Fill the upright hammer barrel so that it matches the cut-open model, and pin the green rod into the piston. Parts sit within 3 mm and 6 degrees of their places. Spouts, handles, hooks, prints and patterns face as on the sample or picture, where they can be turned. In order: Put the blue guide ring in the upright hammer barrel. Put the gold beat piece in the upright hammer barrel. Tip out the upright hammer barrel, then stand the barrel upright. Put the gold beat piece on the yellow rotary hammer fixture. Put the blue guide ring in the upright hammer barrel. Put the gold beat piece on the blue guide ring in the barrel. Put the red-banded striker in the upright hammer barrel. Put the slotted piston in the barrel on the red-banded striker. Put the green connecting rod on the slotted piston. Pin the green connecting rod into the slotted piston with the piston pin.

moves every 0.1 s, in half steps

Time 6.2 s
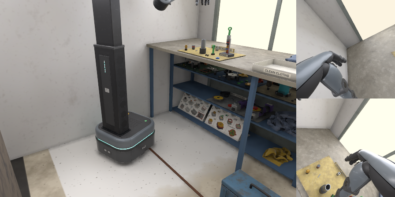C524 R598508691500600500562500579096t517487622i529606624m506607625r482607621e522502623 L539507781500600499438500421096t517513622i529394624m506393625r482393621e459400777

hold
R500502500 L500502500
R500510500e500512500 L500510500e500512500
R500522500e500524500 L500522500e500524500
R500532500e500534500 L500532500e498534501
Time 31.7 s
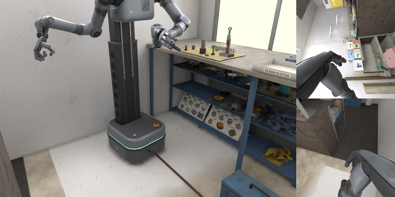C524 R347581582560577478424547454022t517519607i526573609m506544575r487540566e406548667 L538560541571551451533538587096t517513622i529394623m506393625r482393621e564541662

L618582561494424601500
L608592574496424589500
L592596582498426578500
L577596588499428569500
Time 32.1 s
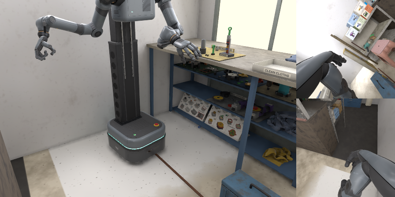C524 R349580582560577478424546454022t517519607i526573609m506544575r487540566e406548667 L559582558541589483455537582096t517513622i529394623m506393625r482393621e553554674

L563592591500432560500
L550586590500438549500
L542576585503444540500
L534566577504452533500
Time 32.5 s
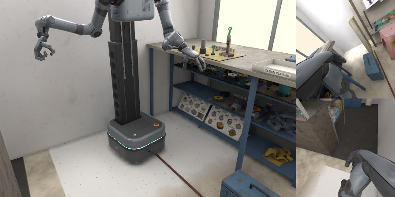C524 R348581582560577478424546454022t517519607i526573609m506544575r487540566e406548667 L567598575514599494418515555096t517513622i529394623m506393625r482393621e544560684

L525554565504462526500e477506511
L518542551503470518500
L511528534502480510500
L505514517502490506500
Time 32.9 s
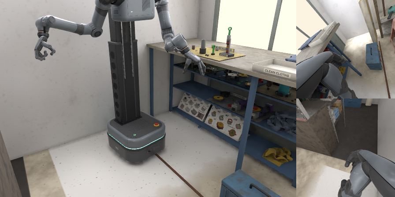C524 R348580582560577478424546454022t517519607i526573609m506544575r487540566e406547667 L571608586499600497406500534096t517513622i529394623m506393625r482393621e540562688

hold
hold
hold
L501502502
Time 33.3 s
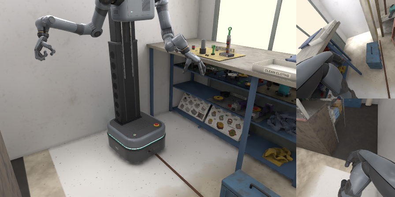C524 R348581582560577478424546454022t517519607i526573609m506544575r487540566e406547667 L571608587498600498405499533096t517513622i529394623m506393625r482393621e540562688

hold
L501504504
hold
hold
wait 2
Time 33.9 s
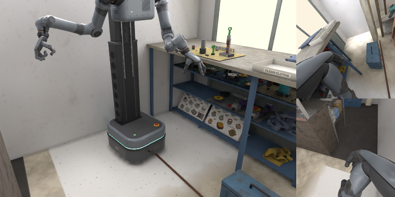C524 R348581582560577478424546454022t517519607i526573609m506544575r487540566e406547667 L571608587499600498406499533096t517513622i529394623m506393625r482393621e540562688

R501506502 L501506502
R501512502e486512486 L501512502e498512490
R503518503e484522487 L501520502e498520490
R503524503e485526489 L501526502e496526491
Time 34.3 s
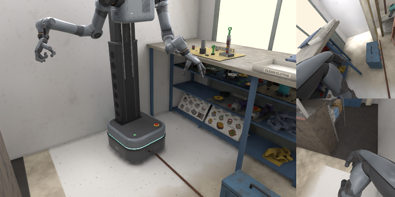C524 R348584582560577478424546454022t517519607i526573609m506544575r487540566e406550667 L571611587499600498406499533096t517513622i529394623m506393625r482393621e540564688

R501530502e484530487 L501530502e496530489
R501536502e486538486 L501538502e496536489
R503542501e486542486 L501544502e496540489
R503548503e489542487 L501548502e494542490
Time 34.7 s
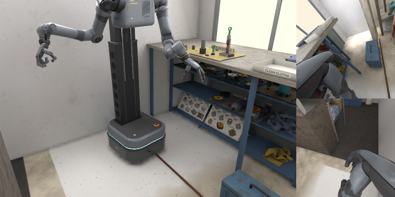C524 R348592582560577478424546454022t517519607i526573609m506544575r487540566e406558667 L571620587499600498406499533096t517513622i529394623m506393625r482393621e540572688

R501552504e489544487 L501552502e494540490
R501548502e488542485 L503550501e496540491
R503544501e489542487 L501546502e496540491
R503542501e487542488 L501542502e496540491
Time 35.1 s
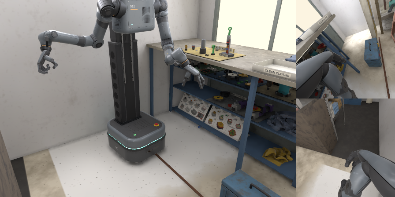C524 R348603582560577478424546454022t517519607i526573609m506544575r487540566e406567667 L571631587499600498406499533096t517513622i529394623m506393625r482393621e540581688

R501540504e487542488 L501542502e496540491
R501540504e487540488 L503542501e496540491
R503542501e487540488 L501542502e496540491
R503544501e487542488 L501544502e496540491
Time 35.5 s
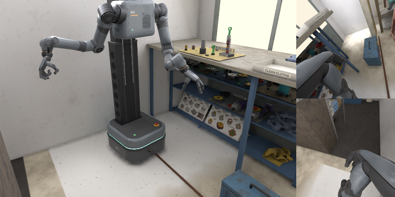C524 R348612582560577478424546454022t517519607i526573609m506544575r487540566e406576667 L571640587499600498406499533096t517513622i529394623m506393625r482393621e540591688

R501540502e487542488 L501542502e496540491
R501542502e487542488 L501542502e496540491
R501540502e487542488 L501542502e496540491
R501542502e489542487 L501544502e496540491
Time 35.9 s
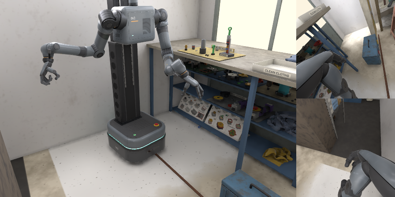C524 R348621582560577478424546454022t517519607i526573609m506544575r487540566e406586667 L571649587499600498406499533096t517513622i529394623m506393625r482393621e540600688

R503542501e489540489 L501542502e496540491
R503540501e487540490 L501540502e496540491
R501542504e489542489 L501544502e496540491
R501542504e489542489 L501544502e496540491
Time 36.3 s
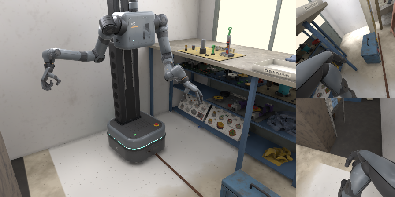C524 R348630582560577478424546454022t517519607i526573609m506544575r487540566e406595667 L571658587499600498406499533096t517513622i529394623m506393625r482393621e540609688

R501540502e489542489 L501542502e496540491
R501542502e489542487 L503544501e496540491
R503542501e489542489 L503544501e496540491
R503540501e487540490 L500540500e497540493
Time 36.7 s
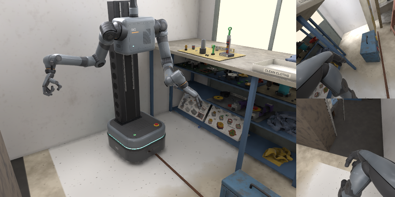C524 R348639582560577478424546454022t517519607i526573609m506544575r487540566e406604666 L571667587499600498406499533096t517513622i529394623m506393625r482393621e539618688

R501542502e489540489 L500542500e497540493
R501542502e489540489 L501542502e497540493
R503542501e489542489 L501542502e497540493
R503540501e489542489 L501540502e497540493
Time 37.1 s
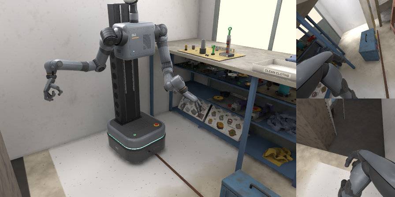C524 R348649582560577478424546454022t517519607i526573609m506544575r487540566e406613666 L571676587499600498406499533096t517513622i529394623m506393625r482393621e539627688

R501540502e489540489 L501542502e497540493
R501540502e489540489 L501544502e497540493
R501542502e490540491 L501544502e497540493
R501540502e490540491 L500540500e497540493
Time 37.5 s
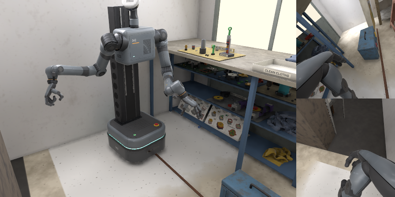C524 R348657582560577478424546454022t517519607i526573609m506544575r487540566e406622666 L571684587499600498406499533096t517513622i529394623m506393625r482393621e539636688

R501542502e490542491 L500542500e497540493
R503542501e492542490 L501544502e497540493
R503542501e492542490 L501542502e498540494
R501540502e492542490 L501542502e498540494
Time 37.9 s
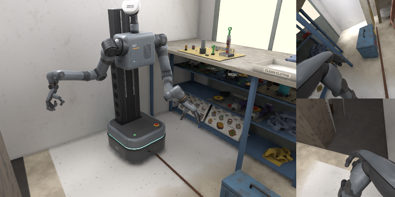C524 R348667582560577478424546454022t517519607i526573609m506544575r487540566e406631666 L571694587499600498406499533096t517513622i529394623m506393625r482393621e539645688

R501540502e490542491 L501542502e498540494
R501540502e490540491 L501542502e497540493
R501540502e490540491 L500540500e497540493
R501536502e490540491 L500538500e500540494
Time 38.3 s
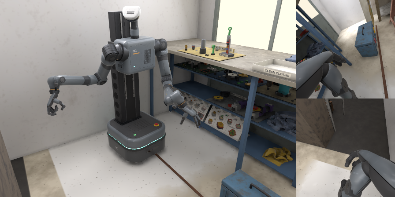C524 R348676582560577478424546454022t517519607i526573609m506544575r487540566e406640666 L571703587499600498406499533096t517513622i529394623m506393625r482393621e539654688

R503530501e488540492 L503532501e500540494
R503524501e490532491 L503526501e498532494
R501518502e490520491 L501520502e498520494
R501512502e493510492 L500512500e498510494
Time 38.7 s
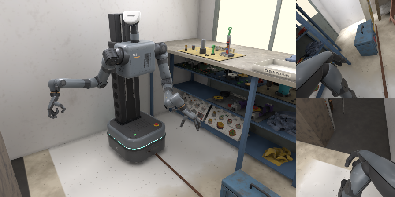C524 R348680582560577478424546454022t517519607i526573609m506544575r487540566e405647666 L571708587499600498406499533096t517513622i529394623m506393625r482393621e540662688

hold
hold
hold
R501504502 L501506502
R501512502e492510490 L501512502e498508494
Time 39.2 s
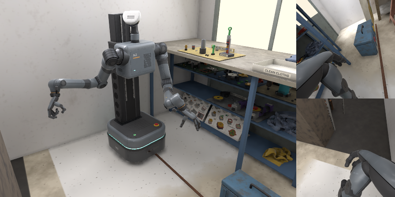C524 R348680582560577478424546454022t517519607i526573609m506544575r487540566e405647666 L571708587499600498406499533096t517513622i529394623m506393625r482393621e539662688

R501520502e492520490 L501520502e498518494
R503528501e493528492 L500530500e498528494
R503534501e493536492 L500538500e498536494
R501544502e492542490 L500544500e498540494
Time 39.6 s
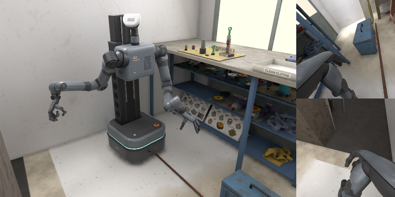C524 R348686582560577478424546454022t517519607i526573609m506544575r487540566e406653666 L571714587499600498406499533096t517513622i529394623m506393625r482393621e539668688

R500550500e494544490 L501550502e498540494
R500552500e495542491 L501552502e498540494
R501546502e493542492 L501548502e498540494
R501544502e493542492 L500546500e498540494
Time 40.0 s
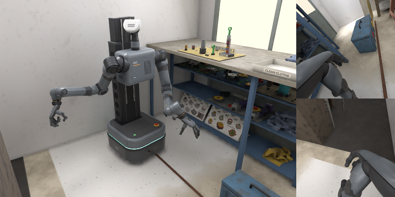C524 R348697582560577478424546454022t517519607i526573609m506544575r487540566e406663666 L571725587499600498406499533096t517513622i529394623m506393625r482393621e539677688

R503540501e493542492 L500540500e498540494
R503540501e493542492 L500540500e499540496
R501540502e493542492 L501542502e499540496
R500544500e493542492 L501546502e499540496
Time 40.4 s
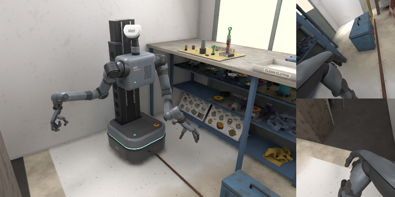C524 R348705582560577478424546454022t517519607i526573609m506544575r487540566e406672666 L571733587499600498406499533096t517513622i529394623m506393625r482393621e539686688

R500542500e493542492 L501542502e499540496
R501542502e493542492 L500542500e498540494
R503538501e493542494 L500542500e498540494
R503540501e493542494 L500544500e499540496
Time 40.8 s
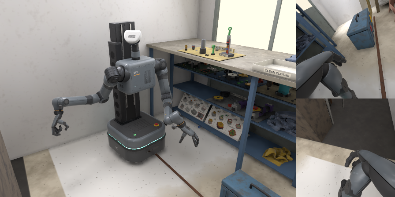C524 R348715582560577478424546454022t517519607i526573609m506544575r487540566e406681666 L571743587499600498406499533096t517513622i529394623m506393625r482393621e539695688

R501544502e495542491 L501544502e499540496
R500542500e493542492 L503540501e499540496
R500540500e493542494 L502540499e499540496
R501540502e493542494 L500542500e499540496
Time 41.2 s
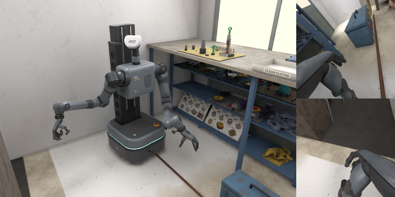C524 R348723582560577478424546454022t517519607i526573609m506544575r487540566e405690666 L571751587499600498406499533096t517513622i529394623m506393625r482393621e539704687

R501542502e495542493 L500544500e499540496
R501542502e495542493 L500544500e499540496
R500542500e495542493 L500542500e499540498
R502542499e495542493 L501542502e499540498
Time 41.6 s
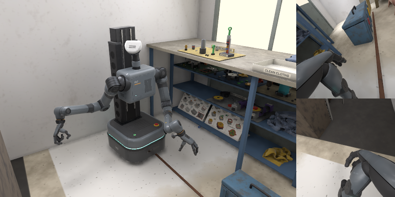C524 R348733582560577478424546454022t517519607i526573609m506544575r487540566e405699666 L571760587499600498406499533096t517513622i529394623m506393625r482393621e539713687

R502538499e493540494 L501540502e499540498
R501538502e494540496 L500540500e499540496
R501534502e494540496 L500536500e499540496
R501528502e493536494 L500528500e501538497
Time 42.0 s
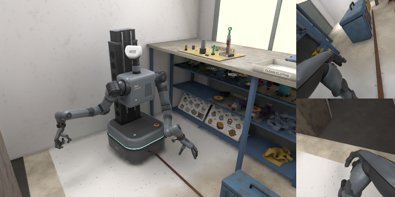C524 R348741582560577478424546454022t517519607i526573609m506544575r487540566e405708666 L571769587499600498406499533096t517513622i529394623m506393625r482393621e539723687

R500516500e493524494 L501518502e501524497
R500508500 L501510502
hold
L500504500
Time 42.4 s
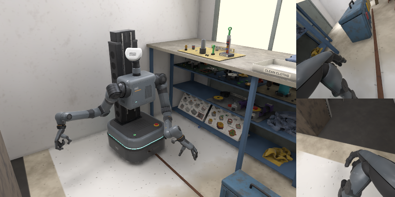C524 R348744582560577478424546454022t517519607i526573609m506544575r487540566e405711666 L571772588499600498406499533096t517513622i529394623m506393625r482393621e539726688

hold
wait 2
Lm500513500r500505501
Lm500539491r502527499
Li500501500m500556469r505559478
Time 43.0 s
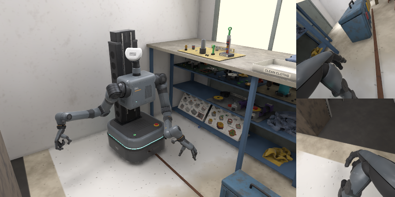C524 R348744582560577478424546454022t517519607i526573609m506544575r487540566e405711666 L571772588499600498406499533094t517513622i529394623m506410624r483402622e539726687

Lm500546455r504559453
Lm500523461r502535452
hold
Lm500502493r500501490
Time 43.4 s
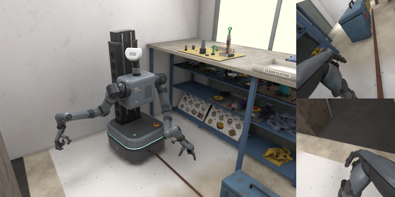C524 R348744582560577478424546454022t517519607i526573609m506544575r487540566e405711666 L571772588499600498406499533071t517513622i529395624m506455577r487460573e539726687

Lm500501498r500500495
Lr500500496e512498498
Le541492501
Le566482500
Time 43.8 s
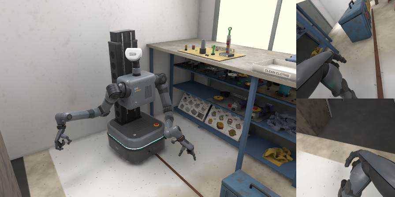C524 R348744582560577478424546454022t517519607i526573609m506544575r487540566e405711666 L571772587499600498406499533071t517513622i529395624m506456575r487460567e543725688

R501500502 Le574474497
Le572468493
Le568464488
R502502499 L505504507t500496501i499509501e560466494
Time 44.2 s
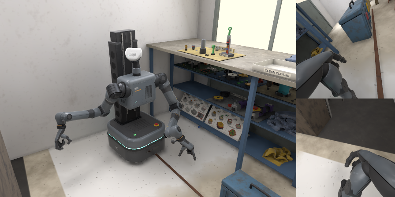C524 R348744582560577478424546454022t517519607i526573609m506544575r487540566e405711666 L571772587499600498406500533071t517513622i529395623m506456575r487460567e559718687

L512508530500496500500t500491502i499514502e536482514
L517512554500492500500t500489501i499516497e513498540
L523516577501488502500t500488501i499513492e506502560
L531518591501484502500t500489496i499512486e505500573
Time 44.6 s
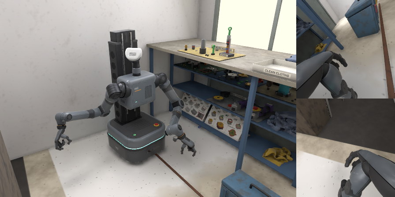C524 R348744582560577478424546454022t517519607i526573609m506544575r487540566e405711666 L574774598499600498404499527049t517501624i527414621m506456575r487460567e565716696

L533520596500484500500t500488489i499510488e503496578
L532522599500484500500t500488484i500503493e503492578
L533522601500484500500t500491490i500499500e500486577
L533520601502484499500t500494501i499507497m500500498r500499498e499482575
